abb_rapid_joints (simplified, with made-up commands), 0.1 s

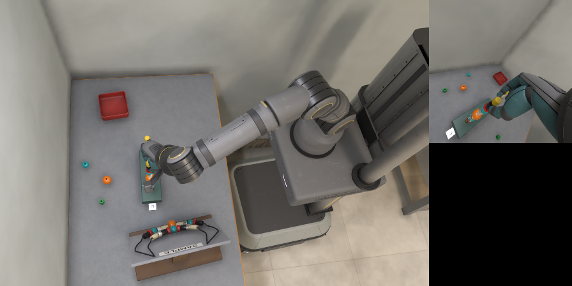R joints -17 31 -1 77 140 -69 -74, 577 47 990, 13 4 -99, 30 -95 0, 13, tips 12 21 104, 12 57 105, 5 37 62. Torso joints 510. Base. Camera 603 432 1959, -19 -38 -90, -97 22 11
MoveAbsJ [-17.3,30.8,-0.6,77.3,140.1,-69.0,-74.2], v10, fine, tool0;
g_MoveTo 13.2;
Set_thumb [12.4,21.4,104.2];
Set_index [12.5,57.2,105.1];
Set_middle [5.4,37.1,62.5];
Set_torso [510.0];
Set_base [0.0,0.0,0.0];

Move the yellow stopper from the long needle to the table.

MoveAbsJ [-17.2,30.6,-0.6,77.5,140.1,-68.8,-74.2], v10, fine, tool0;
g_MoveTo 7.1;
Set_thumb [12.4,25.9,104.2];
Set_index [12.5,53.6,105.0];
Set_middle [5.3,37.1,62.6];
Set_base [0.0,0.1,0.0];
